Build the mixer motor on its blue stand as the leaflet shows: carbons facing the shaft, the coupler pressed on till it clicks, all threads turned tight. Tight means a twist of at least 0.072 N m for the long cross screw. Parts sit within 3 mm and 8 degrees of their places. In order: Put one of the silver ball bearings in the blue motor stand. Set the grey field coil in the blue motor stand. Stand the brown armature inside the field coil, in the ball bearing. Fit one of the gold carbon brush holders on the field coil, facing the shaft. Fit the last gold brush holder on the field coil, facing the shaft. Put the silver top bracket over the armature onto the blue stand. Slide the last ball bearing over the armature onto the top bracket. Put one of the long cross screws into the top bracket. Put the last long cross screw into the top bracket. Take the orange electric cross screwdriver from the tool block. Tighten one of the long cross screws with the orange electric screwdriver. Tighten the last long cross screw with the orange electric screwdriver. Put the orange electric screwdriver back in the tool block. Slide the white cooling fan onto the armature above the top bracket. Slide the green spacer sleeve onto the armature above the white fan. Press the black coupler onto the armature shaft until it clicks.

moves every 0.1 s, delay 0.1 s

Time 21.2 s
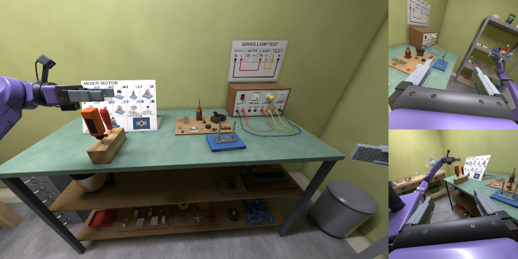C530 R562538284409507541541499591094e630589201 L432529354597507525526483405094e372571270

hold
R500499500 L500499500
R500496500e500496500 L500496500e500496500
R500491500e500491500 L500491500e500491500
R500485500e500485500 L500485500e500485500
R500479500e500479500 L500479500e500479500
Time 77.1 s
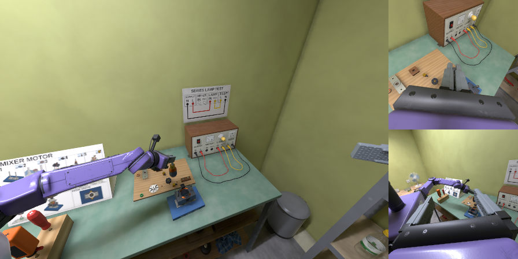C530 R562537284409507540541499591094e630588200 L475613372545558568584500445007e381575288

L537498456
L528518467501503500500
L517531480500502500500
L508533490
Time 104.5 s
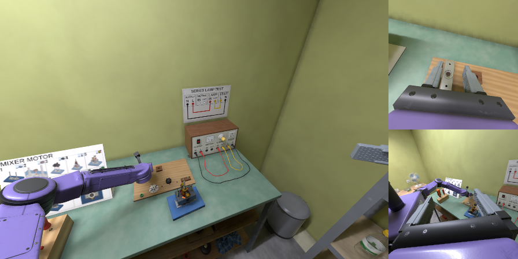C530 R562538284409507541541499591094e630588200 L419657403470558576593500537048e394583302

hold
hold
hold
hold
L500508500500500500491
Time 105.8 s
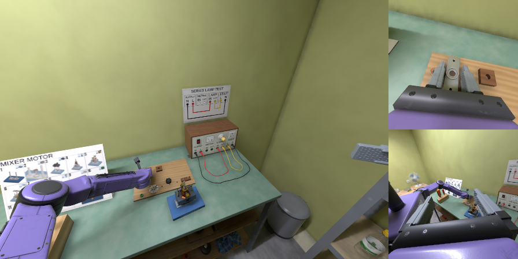C530 R562538284409507541541499591094e630588200 L418667404471557577593500536039e397588304

L500500500500500500461
L500500500
hold
hold
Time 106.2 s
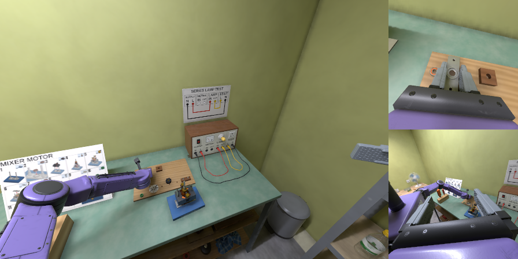C530 R562538284409507541541499591094e630588200 L418667404471557577593500536031e397588304

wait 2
L501491500
L502482498500502500500
L509472495500507500500
L517467490500513500500
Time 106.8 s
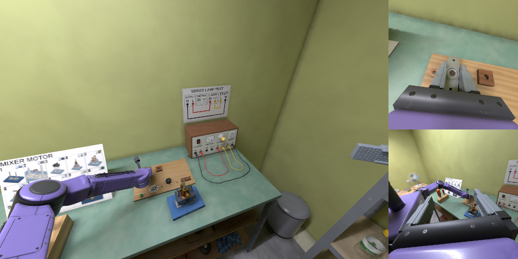C530 R562538284409507541541499591094e630588200 L419663404472557577594500534031e395586302

L524463486500518500500
L529461483500521500500
L531461482500523500500
L533461481500524500500
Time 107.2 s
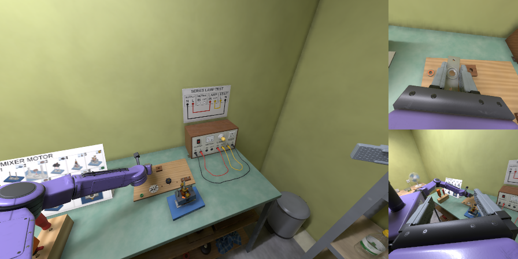C530 R562538284409507540541499591094e630588200 L427651399489557581599500513031e387581296

L533461480500525500500
L534462479500525500500
L536465478500525499500
L538470476500525499500
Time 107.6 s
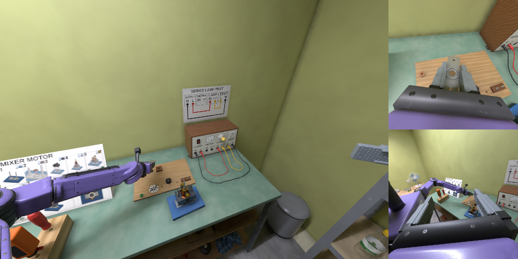C530 R562538284409507540541499591094e630588200 L438639393511558581599500487031e381578288

L540477474500525499500
L542483472500525500500
L544489471500525500500e495500492
L545493469500525500500
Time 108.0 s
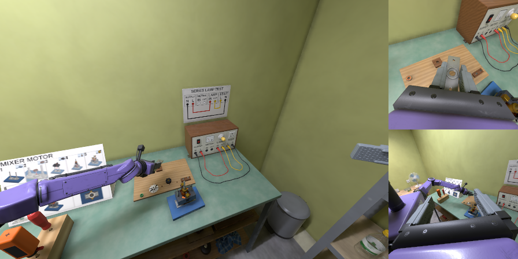C530 R562538284409507540541499591094e630588200 L450632384532558575592500461031e378577284

L546495468500525500500
L546494467500525500500
L546492467500525499500
L546490466500525499500
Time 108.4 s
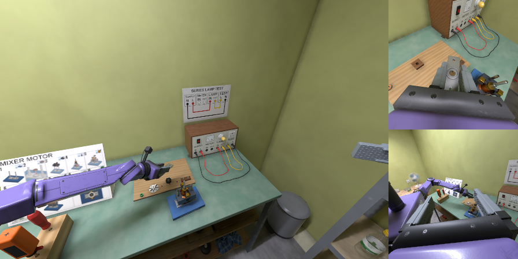C530 R562537284409507541541499591094e630588201 L465630374551558564578500437031e378575284

L545487466500525499500
L545485466500525500500
L543483467500525500500
L542484468500524500500
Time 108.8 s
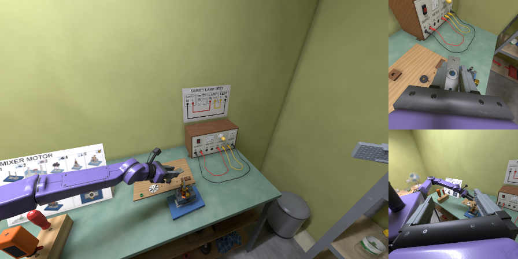C530 R562537284409507541541499591094e630588201 L479626364566558548559500419031e380571286

L534490474500520500500
L525498481500515499500
L514503489
hold
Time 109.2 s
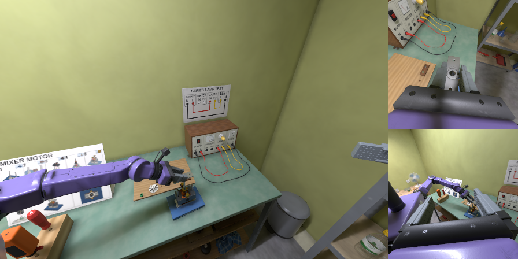C530 R562537284409507541541499591094e630588201 L488624357574557535543500410031e382571289

L502501498
hold
hold
L500501500
L500504500500500501500
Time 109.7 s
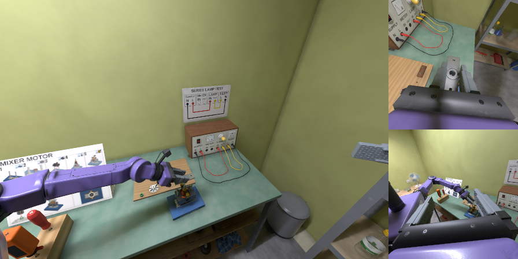C530 R562537284409507541541499591094e630588201 L489624356575557534542500409031e382571289

L500506500
L500507500
L500507500
L500507500
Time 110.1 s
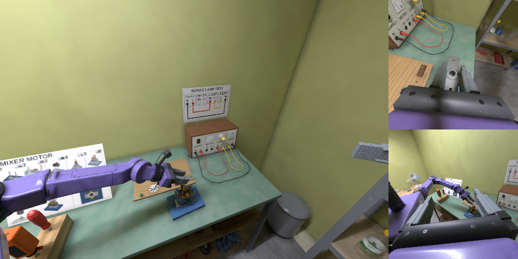C530 R562537284409507541541499591094e630588201 L489626356574558534542500409031e383571290

L500507500
L500507500
L500507500
L500507499
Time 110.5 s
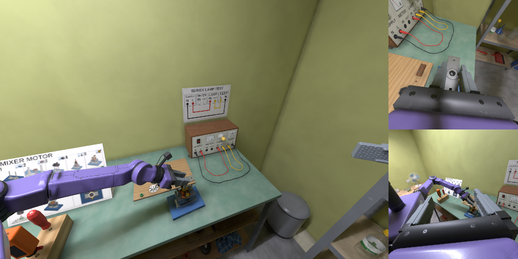C530 R562537284409507541541499591094e630588201 L489628356574558534542500409031e383572290

L499507499
L499507499
L500507500
L500507500
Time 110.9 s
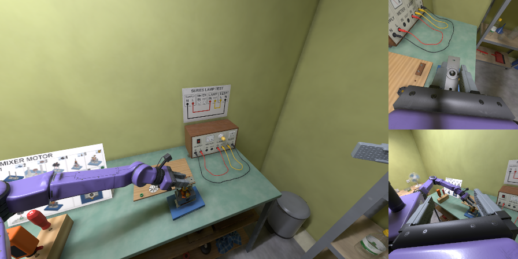C530 R562537284409507541541499591094e630588201 L489631356574558534542500409031e383572291

L500507500
L500507500
L500507500
L500507500
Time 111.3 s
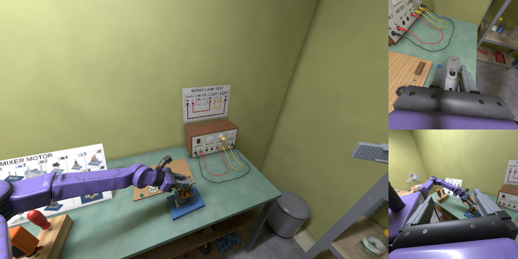C530 R562537284409507541541499591094e630588201 L489633356574558534542500409031e384573291

L500507500
L500507500
L500507500
L500507500
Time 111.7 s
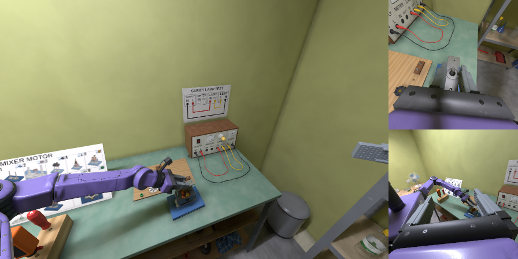C530 R562537284409507541541499591094e630588201 L489635356574558534542500409031e384574292

L500508500
L499508500
L499507500
L499507500
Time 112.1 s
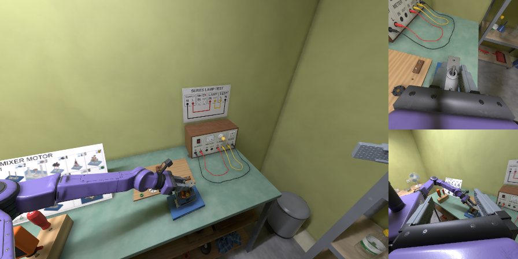C530 R562537284409507541541499591094e630588201 L489638356574558534542500409031e385574292

L500505500
L500505499
hold
hold
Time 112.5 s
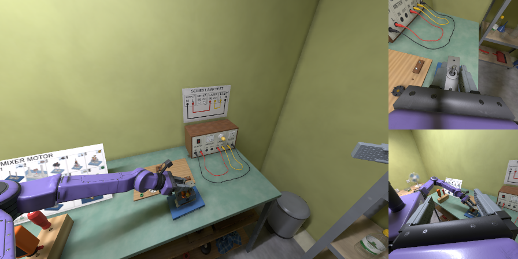C530 R562537284409507541541499591094e630588201 L489638357575557535542501409031e385575293

L500500501500500500500
L500501500499500500500
hold
hold
hold
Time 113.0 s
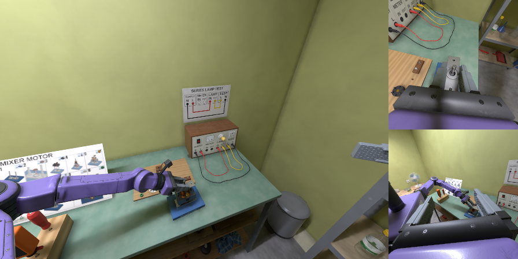C530 R562537284409507541541499591094e630588201 L489638356575557534542500409031e384575292

hold
L500501500500500501514
hold
hold
L500501499499500500500
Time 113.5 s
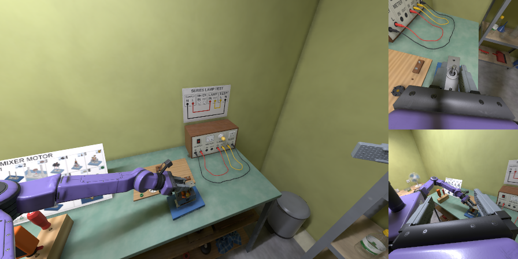C530 R562537284409507541541499591094e630588201 L489638356574557534542501409031e385575292

hold
L500500500
hold
hold
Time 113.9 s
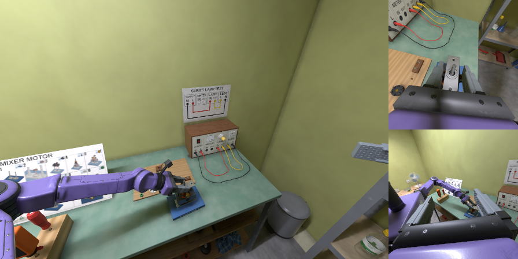C530 R562537284409507541541499591094e630588201 L489638356575557534542500409045e384575292

hold
L500487500
L499473500
L494459503500497500500
L486455508500494500500
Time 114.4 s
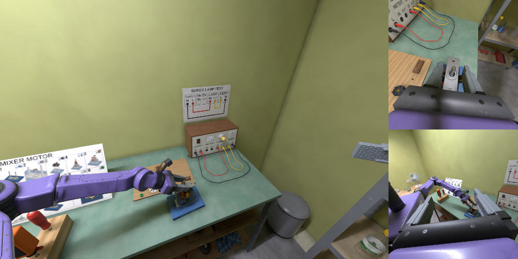C530 R562537284409507541541499591094e630588200 L489633356574557534542500409045e383573290

L472471517500488500500
L458493525500482500500
L448513531500477500500
L444521534500475500500
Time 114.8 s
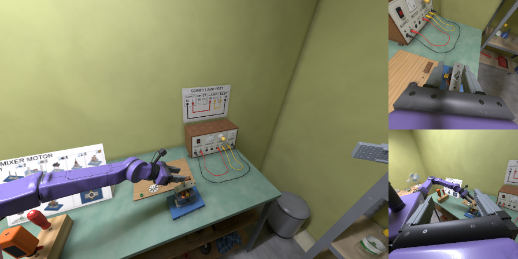C530 R562537284409507541541499591094e630588201 L479625362569558544554500416045e379572285

L443524535500475500500
L442525534500475500500
L441525534500475500500
L440526533500474501497
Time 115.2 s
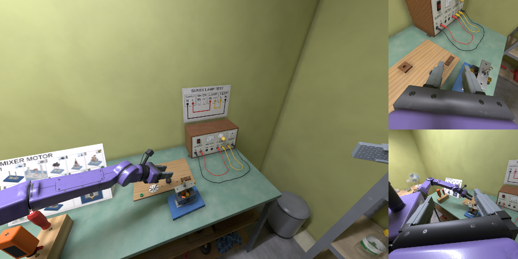C530 R562537284409507541541499591094e630588201 L462633372555558561574499433045e376576281

L440525533500474501500
L440525533500474501500
L440525533501474500500
L440526533501474500500
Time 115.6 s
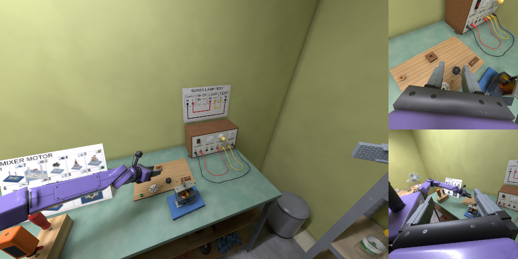C530 R562537284409507541541499591094e630588201 L443641383536558573590500457042e376579280

L440526532501474500500
L440525532500475501497
L440525531500475501500
L443525529500476501500
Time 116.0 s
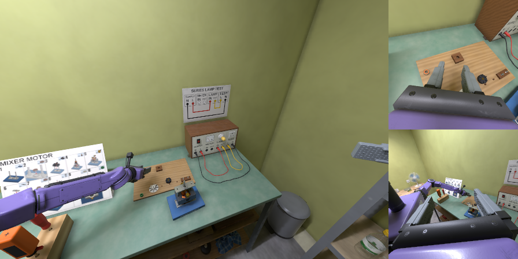C530 R562537284409507541541499591094e630588201 L423649393514558580599500483039e378581284

L455525522500481500500
L470525515500487500500
L484519507
hold
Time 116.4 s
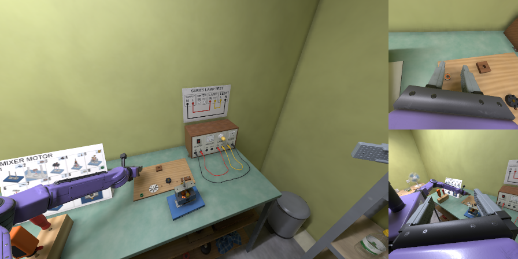C530 R562537284409507541541499591094e630588200 L410657400498558581600500503039e381583289

hold
L500501500
L500500500500499500500
hold
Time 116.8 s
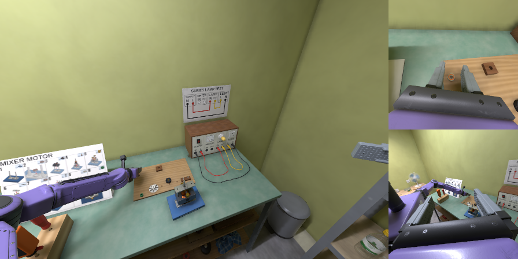C530 R562537284409507541541499591094e630588201 L408659400496558581600500505039e382584289

hold
hold
L501510500501500500500
L502519500
L502524500
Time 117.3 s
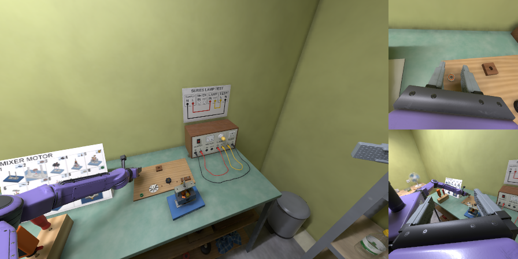C530 R562537284409507541541499591094e630588201 L409660401496558582600500505039e382585290

L501521501
L501514500
hold
hold
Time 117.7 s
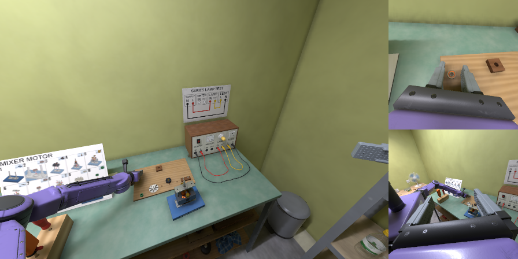C530 R562537284409507541541499591094e630588200 L409666401496557582600500505039e384587292

L500501500500500500461
hold
hold
hold
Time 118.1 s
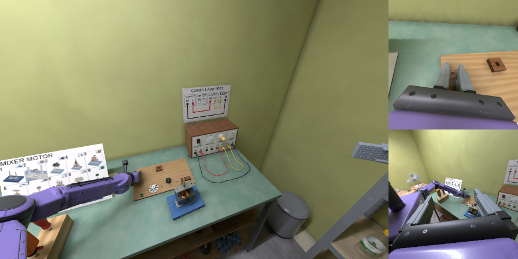C530 R562537284409507541541499591094e630588201 L409667401496557582600500505021e384588292

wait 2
L501491499
L505482497
L517473491500501500500
L531471483500502500500
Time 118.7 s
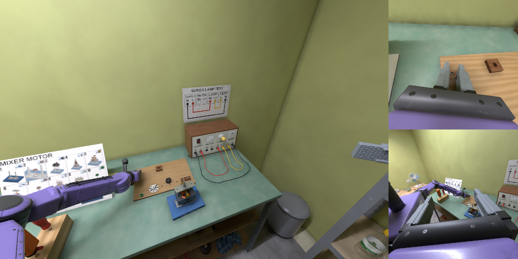C530 R562537284409507541541499591094e630588200 L411662400496557582600500505021e383586290

L545470475500503500500
L553470470500503500500
L558470468500503500500
L559470467500503500500
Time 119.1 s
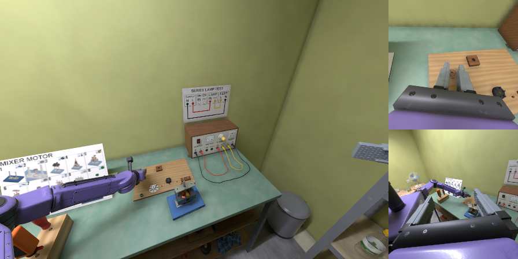C530 R562537284409507540541499591094e630588201 L426653391499557582600500502021e380582288

L560470467500503500500
L560469467500503500500e504493506
L560469467500503500500
L560469467500504500500
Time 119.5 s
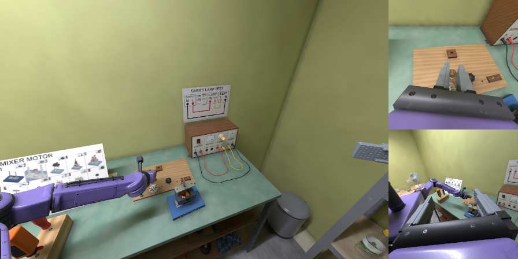C530 R562537284409507540541499591094e630588201 L445643381501557582600500499021e382580289

L561469466
L560469467500504500500
L560469466
L559470467500503500500
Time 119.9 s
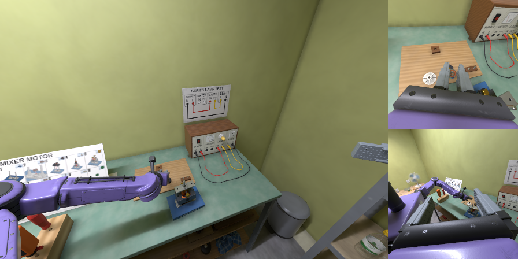C530 R562537284409507541541499591094e630588201 L464633370505557582600500495021e387575296

L559470467500503500500
L557472468500503500500
L547482473500503500500
L534492481
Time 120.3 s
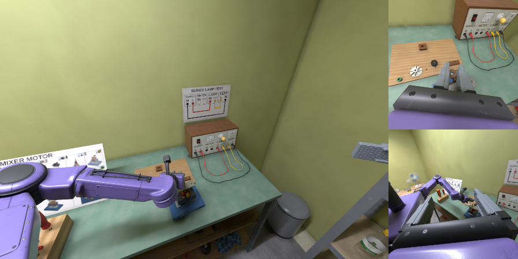C530 R562537284409507541541499591094e630588201 L482624360507557582600500492021e399568304

L519500489
L508501495500501500500
hold
hold
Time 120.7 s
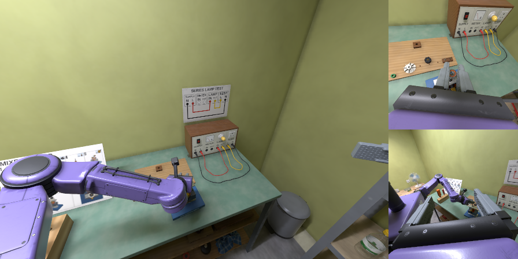C530 R562537284409507541541499591094e630588201 L487624357508557582600500490021e403567306

L500500500
hold
L500501501
L500504501
L500506501
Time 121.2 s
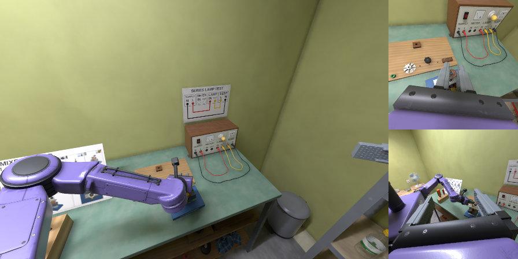C530 R562537284409507541541499591094e630588201 L487625358508557582600500490021e403567306

L500507500
L500507500
L500507500
L500508500
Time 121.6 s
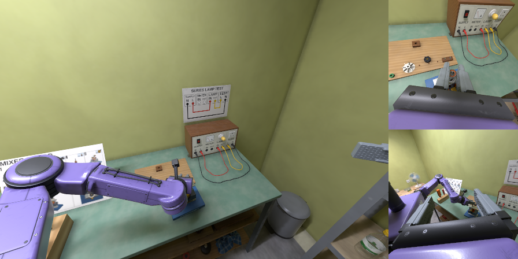C530 R562537284409507541541499591094e630588201 L487627358508557582600500490021e403568307

L500508500
L500508500
L500508500
L500508500
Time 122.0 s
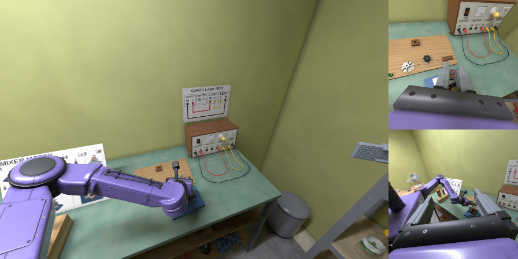C530 R562537284409507541541499591094e630588201 L487629358508557582600500490021e404569307

L500508500
L500507500
L500507500
L500508500
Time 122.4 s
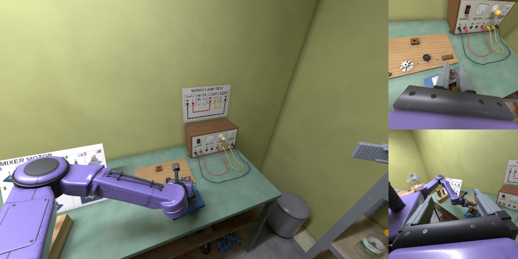C530 R562537284409507541541499591094e630588201 L487632358508557582600500490021e404570308

L500508500
L500508500
L500507500
L500508499
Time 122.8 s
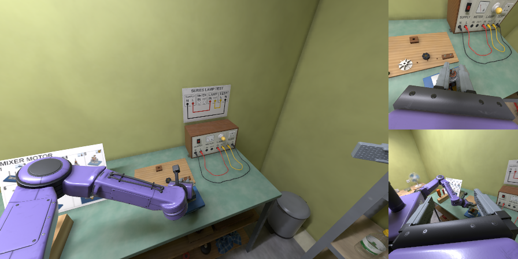C530 R562537284409507541541499591094e630588201 L487634358508557582600500490021e405571308

L500508499
L499507499
hold
hold
